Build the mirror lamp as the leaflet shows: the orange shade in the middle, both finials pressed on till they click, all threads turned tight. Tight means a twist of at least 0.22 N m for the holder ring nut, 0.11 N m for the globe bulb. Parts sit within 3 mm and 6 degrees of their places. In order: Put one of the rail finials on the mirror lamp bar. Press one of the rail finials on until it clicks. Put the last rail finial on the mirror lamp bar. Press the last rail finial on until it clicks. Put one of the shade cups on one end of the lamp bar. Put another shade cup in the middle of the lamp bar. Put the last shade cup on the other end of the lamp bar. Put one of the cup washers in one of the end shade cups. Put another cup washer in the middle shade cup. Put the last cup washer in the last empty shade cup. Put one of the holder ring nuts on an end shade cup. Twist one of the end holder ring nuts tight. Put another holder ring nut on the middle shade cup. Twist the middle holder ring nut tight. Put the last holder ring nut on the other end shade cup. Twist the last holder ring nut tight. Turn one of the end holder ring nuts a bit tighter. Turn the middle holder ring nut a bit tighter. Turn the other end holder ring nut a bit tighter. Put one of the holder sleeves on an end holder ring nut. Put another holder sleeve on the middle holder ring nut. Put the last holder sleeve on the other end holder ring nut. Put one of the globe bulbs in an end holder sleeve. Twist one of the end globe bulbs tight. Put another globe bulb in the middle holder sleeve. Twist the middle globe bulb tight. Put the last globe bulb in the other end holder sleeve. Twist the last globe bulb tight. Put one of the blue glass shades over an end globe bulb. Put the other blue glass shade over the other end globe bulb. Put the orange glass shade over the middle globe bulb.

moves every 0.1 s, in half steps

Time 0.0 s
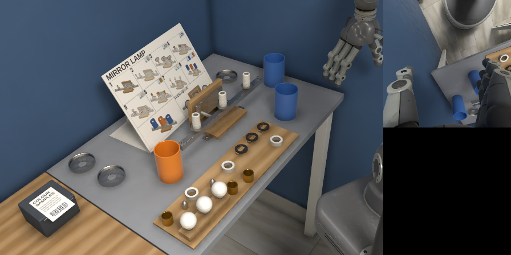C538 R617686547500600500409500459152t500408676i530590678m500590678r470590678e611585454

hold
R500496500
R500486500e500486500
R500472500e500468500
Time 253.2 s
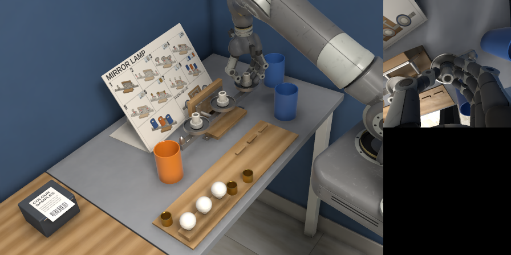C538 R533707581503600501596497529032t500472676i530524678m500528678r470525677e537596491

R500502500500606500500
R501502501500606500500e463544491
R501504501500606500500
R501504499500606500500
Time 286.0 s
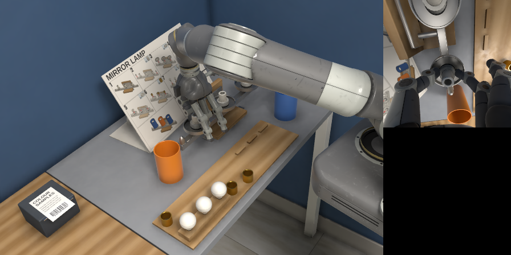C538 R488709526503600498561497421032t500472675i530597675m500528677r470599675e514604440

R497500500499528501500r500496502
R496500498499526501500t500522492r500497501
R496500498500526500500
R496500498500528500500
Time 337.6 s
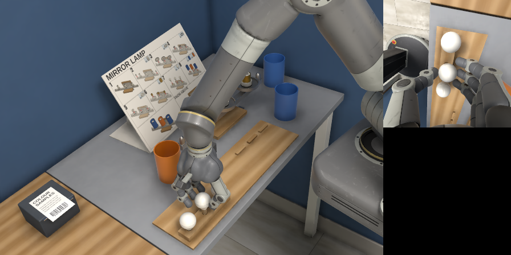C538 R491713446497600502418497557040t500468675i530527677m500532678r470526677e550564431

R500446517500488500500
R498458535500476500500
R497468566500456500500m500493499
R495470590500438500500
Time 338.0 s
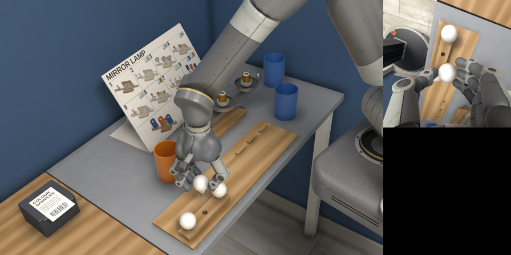C538 R490703454496600501408496539040t500468675i530527677m500532678r470526677e556560437

R495470602500430500500
R496472600500430500500
R496472600501432499500
R495472599501432499500
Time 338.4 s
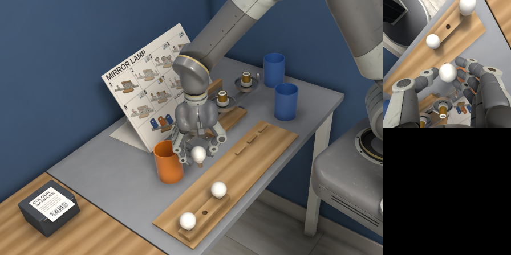C538 R490696477496600499401496486040t500469675i530527677m500532678r470526677e558559449

R496472600500428500500e499508545
R496470603500428500500
R495470605500428500500
R495470605500428500500
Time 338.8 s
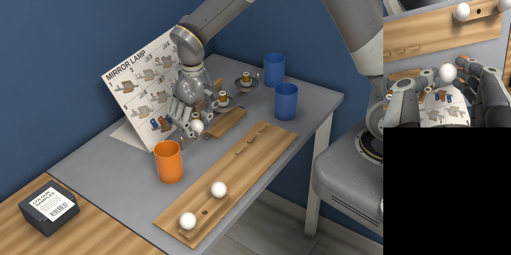C538 R489691497497600497419496442040t500469675i530527677m500532678r470526677e558562461

R495472602500428500500
R496472598501430501500
R495480582501442501500
R497490561500456500500
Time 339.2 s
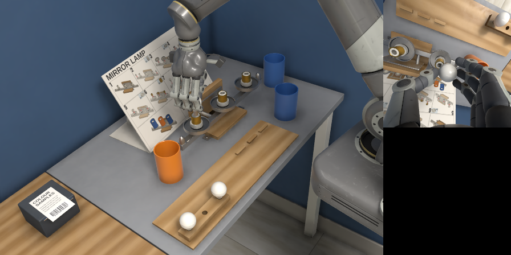C538 R488684521499600496464496407040t500469675i530527677m500532678r470526677e558566473

R499504534501474499500
R498512513
R499508501501498501500
hold
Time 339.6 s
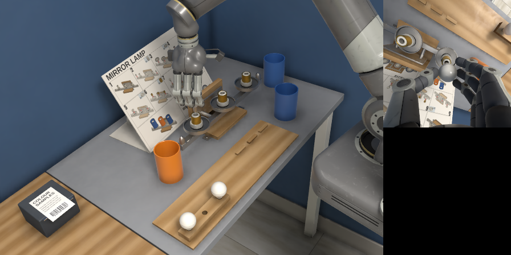C538 R487685526499600496476496403040t500469675i530527677m500532678r470526677e557568476

hold
hold
hold
R500508497
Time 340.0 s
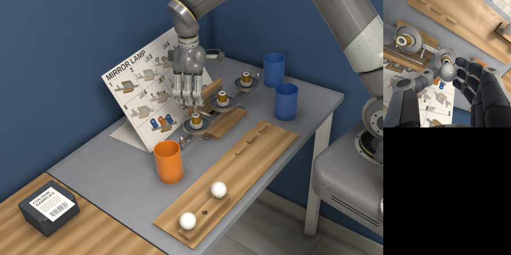C538 R487685525499600496476496403040t500469675i530527677m500532678r470526677e557568476

R500518497
R500522497
R500520500t500504500i500499500m500492498r500499500
R501516501
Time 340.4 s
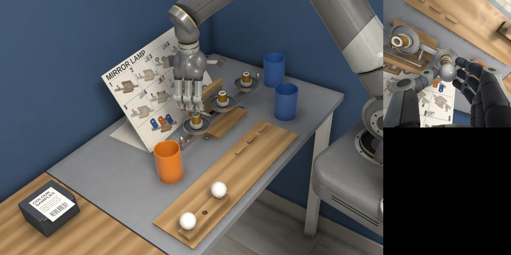C538 R487690525499600496476496403040t500468675i530526677m500532678r470525677e555569477

R501512501
hold
Rt500506499r500499500
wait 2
R499502499500512500500t500508498i500498500m500492498r500499500
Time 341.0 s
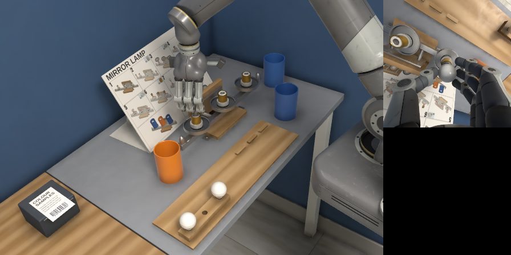C538 R487691525499600496476496403040t500468676i530526677m500531678r470524677e555570477

R499502499500528500500t500509498
R500502500500560500500r500499500
R501502499500592500500r500499500e484498471
R500502497500606500500
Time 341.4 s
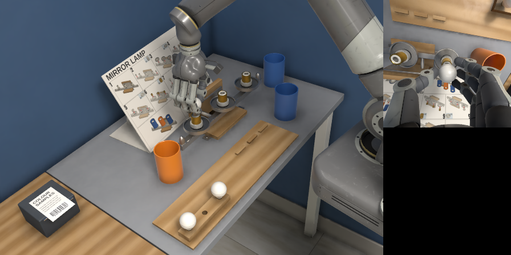C538 R488691526498600497436496423039t500469676i530524677m500531678r470523677e553569474

R499502499500608500500i500499500m500490498r500499500
R499502499500608500500
R499502499500610500500
R499502499500608500500
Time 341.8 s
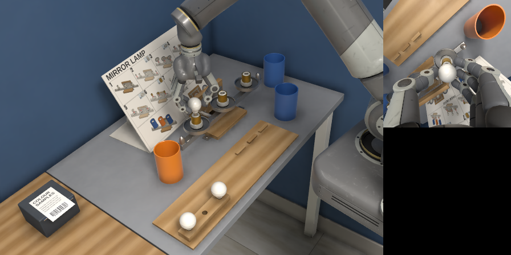C538 R488691525496600499401496485039t500469676i530523677m500531678r470522677e550569468

R499502499500608500500
R500502500500608500500e471508464
R500502500500608500500
R499502501500608500500
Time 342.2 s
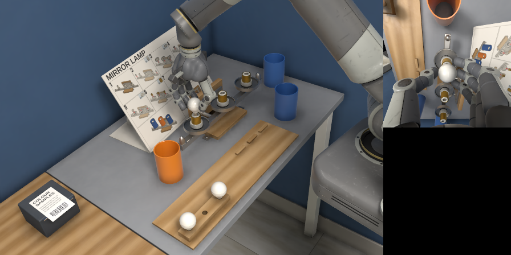C538 R487691525497600502429496570039t500469676i530523677m500531678r470522677e544570460

R499502501500608500500
R499502501500608500500
R500502500500608500500
R501502501500608500500e463528464
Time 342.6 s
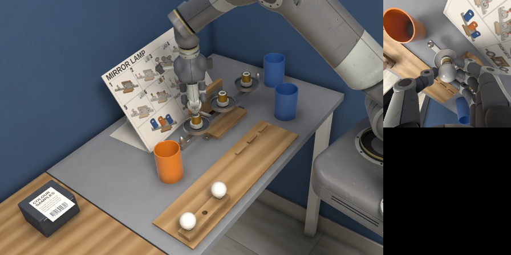C538 R487691525500600503505497600039t500469676i530523677m500531678r470522677e538574453

R501502501500608500500
R501502501500606500500
R501504501499606499500
R501502501499608499500
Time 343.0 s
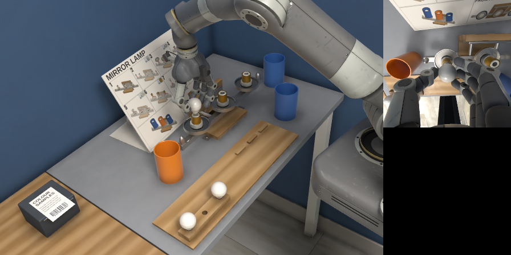C538 R487691525502600502577497564039t500469676i530523677m500531678r470522677e530581446

R501502501500608500500
R503502500500608500500
R503502500500608500500e462548472
R503504500500606500500
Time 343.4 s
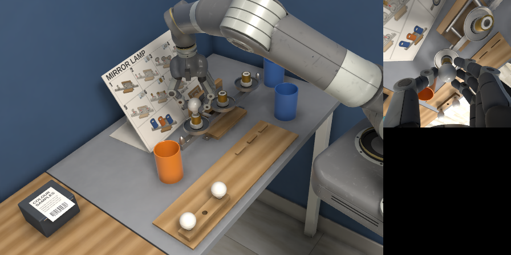C538 R487691525503600500600497497039t500468676i530523677m500531678r470522677e523590440

R501502499499598499500
R501502499499562499500
hold
R501502499500502500500
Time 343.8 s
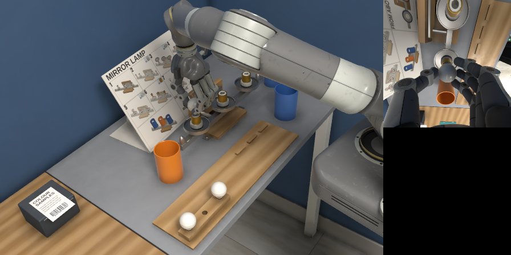C538 R487692525503600498581497442039t500468676i530523677m500531678r470522677e519596437

hold
Rt500507499m500493499
R501502499500498500500t500502500m500498500
R501502499500494500500t500499500i500501500m500501500r500501500
R503502497500480500500t500498500i500503500m500502500r500503500
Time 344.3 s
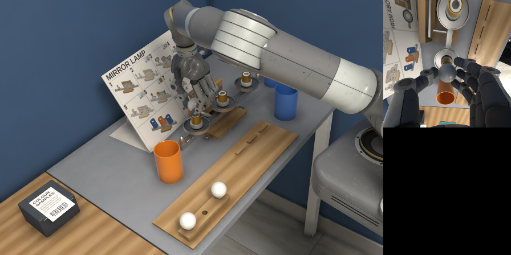C538 R487692525503600499582497443041t500467676i530523677m500532678r470522677e519596437

R503504497499464499500t500497500i500504500m500503500r500504500
R501502499500434500500t500496500i500505500m500504500r500505500
R500498500500406500500t500495500i500509501r500509501
R500498500500396500500t500497500m500501500r500509501
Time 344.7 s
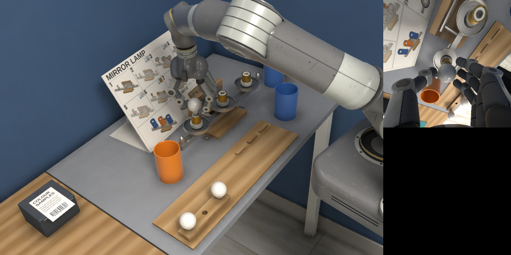C538 R487692525503600500598497479048t500464676i530528677m500535678r470527677e523589440

R500498500500396500500i500506501
R500498500500396500500
R500498500500394500500t500500499r500502500
R501500501500394500500i500501500e531468526
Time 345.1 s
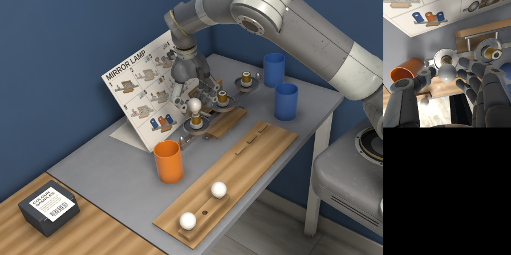C538 R487692525503600503575496565051t500462676i530535678m500536678r470535678e530580446

R500500500500396500500
R500500497499396501500
R501498499499396501500
R501498501500396500500
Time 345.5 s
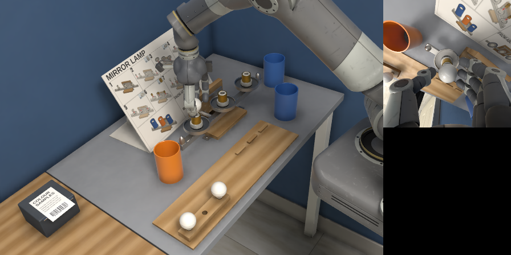C538 R487692525500600503514497599050t500462675i530535678m500535678r470535678e538574453

R501500501500396500500
R500500500500394500500e526486530
R501500501500394500500
R501500499500396500500
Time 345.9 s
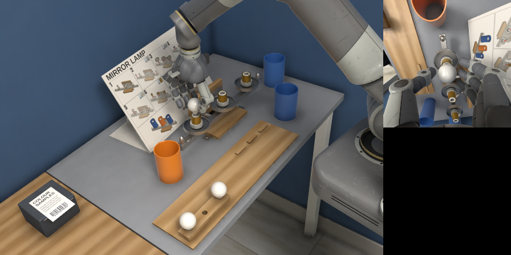C538 R487692525498600503429496571050t500462675i530535678m500535678r470535678e544570460

R500498500500396500500
R501498501500394500500
R501500501500394500500
R499500501500396500500e515502527
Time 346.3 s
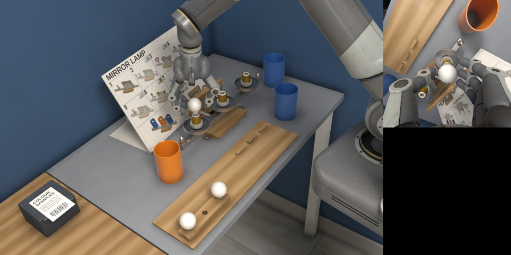C538 R488692525496600500400497496050t500462675i530535678m500535678r470535678e550569468

R499500501499396499500
R500500500499394499500
R500500500500394500500
R500500500500396500500
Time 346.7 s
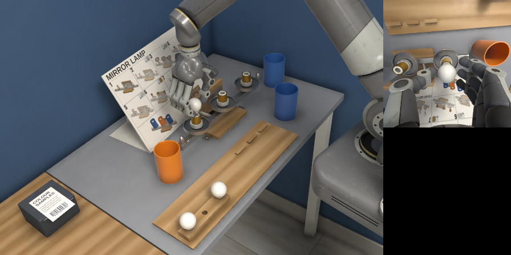C538 R487692525498600498434497425050t500462675i530535678m500535678r470535678e553569474

R500500500500402500500
R500500500500440500500
R501500501500482500500
hold
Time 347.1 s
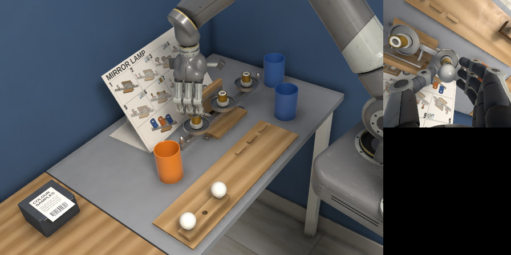C538 R487692525499600497476497403050t500462675i530535678m500535678r470536678e555570478

hold
R500500500t500508500i500492500m500491500r500492500
R500500500500504500500t500501500i500499500m500499500r500500501
R500500500500508500500t500504500i500498500m500498500r500498500
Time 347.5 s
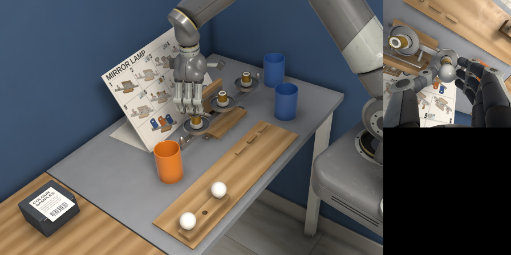C538 R487692525499600497475497403043t500465675i530531678m500531678r470532678e555570478

R500500500500510500500t500504501i500495500m500499500r500495500
R501500499499520501500i500495500m500499500
R500500497499536501500t500499500i500495500e490498487
R500500497500566500500t500502499i500499500m500498499r500500499
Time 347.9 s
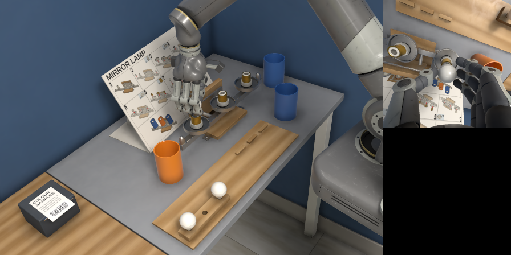C538 R488692525498600497458496409043t500466676i530528678m500532679r470528678e554570476

R500500497500592500500t500506498i500499499m500496499r500499499
R500500500500602500500t500510498i500497499m500495499r500498499
R500500500500604500500t500511497m500495499r500496499
R500500500500606500500m500494499r500497500
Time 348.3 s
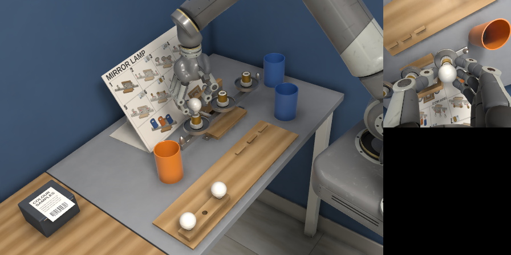C538 R488692525497600499404496472039t500468676i530525677m500531678r470525677e551569471

R499500499500606500500i500498500m500493499
R499500499500604500500t500509498r500499500
R500498500500604500500r500499500e474506464
R500498500500604500500i500499500m500492498
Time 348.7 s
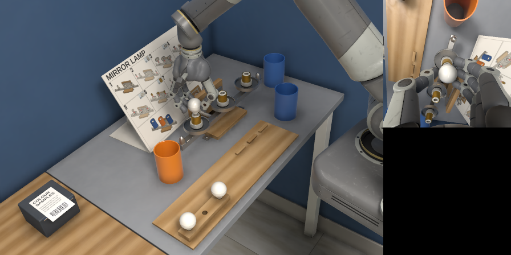C538 R488692525497600501414496551039t500469676i530523677m500532678r470524677e547570464

R499500501501604499500t500509498i500499500m500491498r500498500
R499500501500606500500
R499500501500604500500i500499500
R501500501499604499500
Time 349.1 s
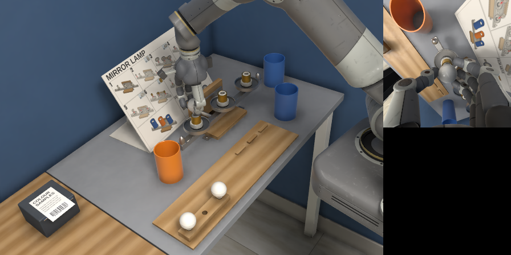C538 R487692525499600503478497597039t500469676i530522677m500532678r470522677e541572456

R501500501500604500500e465522464
R501500501500604500500
R501500501500606500500
R501500501499606499500
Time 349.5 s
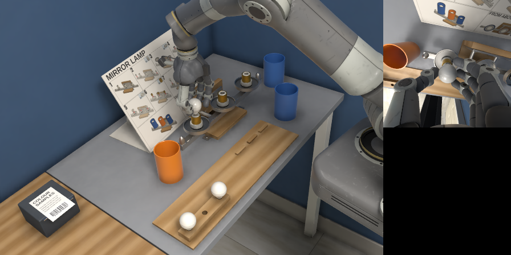C538 R487692525501600503547497588039t500469676i530522677m500532678r470522677e533577449

R503500500499604499500
R503500500500604500500
R504500499500604500500
R504500499500604500500e465544472
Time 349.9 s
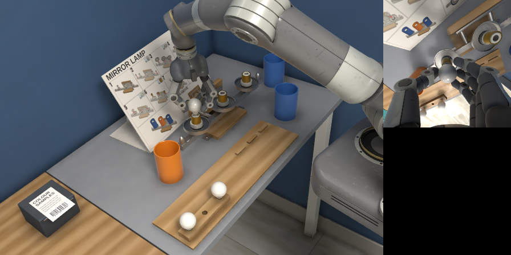C538 R487692525503600501596497526039t500469676i530522677m500532678r470522677e526585443

R504500499500606500500
R504500499500606500500
R504500499499598499500
R503500497497560500500
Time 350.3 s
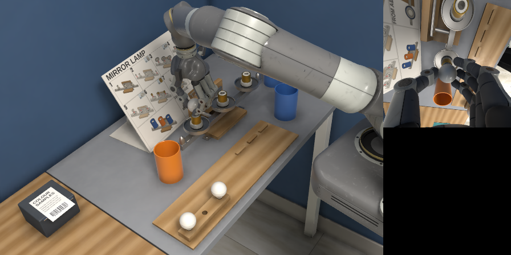C538 R487693526503600499583497445039t500469676i530522677m500531678r470522677e519595438

hold
hold
R501498499500500500500
hold
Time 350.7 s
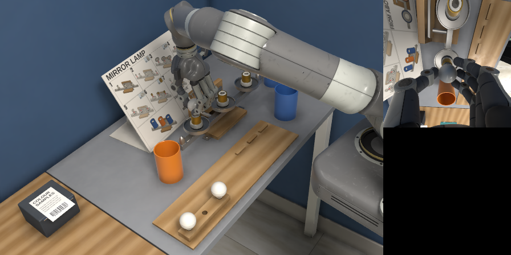C538 R487692526503600498581497442039t500469676i530522677m500532678r470522677e519596438

R501500499t500510498i500499500m500490498r500499500
hold
R500500500500500500500
hold
R501500499
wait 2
R503500497500498500500t500504499m500495499
R504500496500496500500t500499500m500501500
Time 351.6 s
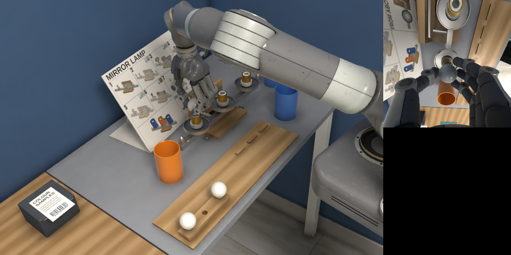C538 R487692526503600498581497442039t500470676i530521677m500532679r470521677e519596438

R503500494500486500500t500499500i500502500m500502500r500502500
R502500496500472500500t500498500i500504500m500503500r500504500
R501500499499446499500t500497500i500505500m500504500r500505500
R503500500499416499500t500494500i500511501m500507500r500511501
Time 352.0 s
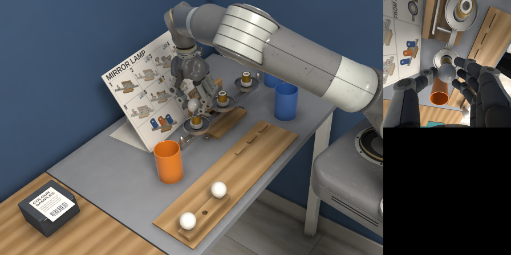C538 R487693525503600499593496463046t500466677i530525677m500535679r470525677e521593439

R503500500500400500500t500494499i500510501m500503500r500510501
R501498499501396501500t500497499i500508501m500499500r500508501
R500498500500394500500m500497499
R500500500500394500500t500501500i500502500
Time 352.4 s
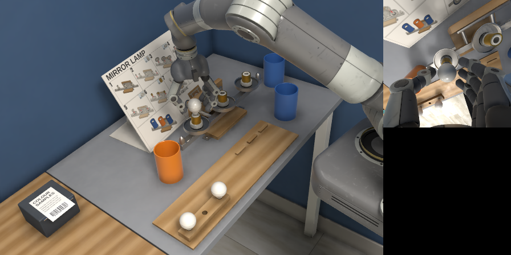C538 R487693525503600501591496541052t500461676i530534678m500537679r470534678e528583444

R500500500500396500500r500501500
R500498500500396500500e531470526
R500498500500394500500r500501500
R501500501500394500500
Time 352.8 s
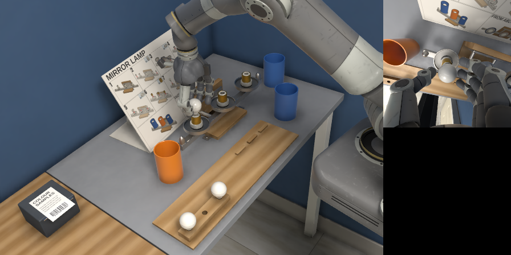C538 R487693525501600503532496595050t500462676i530535678m500535678r470535678e535576451

R501500501499396501500
R501500499499396501500
R501500499500396500500e528484529
R500498500500396500500
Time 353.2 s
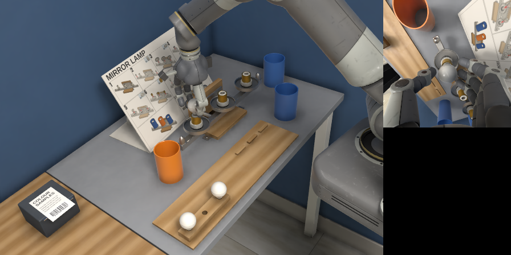C538 R487693525498600503453497588050t500462676i530535678m500535678r470536678e542572458

R500498500500394500500
R501500501500394500500
R501500501500396500500
R500500503500396500500e518498527
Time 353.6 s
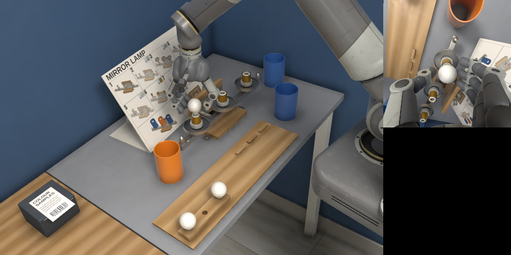C538 R487693525497600501406497535050t500462676i530535678m500535678r470536678e548569466

R499500501500394500500
R500500500500394500500
R501498501500396500500
R501500501499396499500
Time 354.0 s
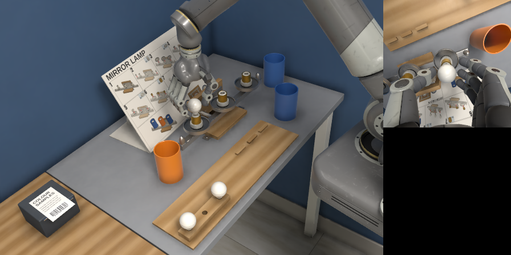C538 R487692525497600498416497446050t500462676i530535678m500535678r470536678e552569472

R500500500499396499500
R500500500500394500500
R500500500500422500500
R500500500500468500500
